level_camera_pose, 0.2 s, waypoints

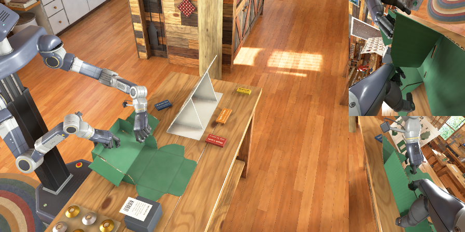R -419 1066 1012, -3 100 2, 96 3 29, 78, tips 15 0 124, 23 93 125, 7 93 125, -10 40 66, -22 39 59. L -237 1110 1103, 36 92 -13, 35 0 94, 26, tips 16 -19 107, 16 -75 108, 6 -44 74, -10 -40 66, -22 -39 60. Base. Camera 1169, -6 66 75, 100 9 0
R395767503497600502596503529078t500500500i500500500m500500500r500500500l500500500 L441777526536592487535500594026t500500500i500500500m500500500r500500500l500500500 B500500500

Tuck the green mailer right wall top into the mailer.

R398779500498600499594503534078i500501501r500501501l501500501 L441778526536592486535500594026
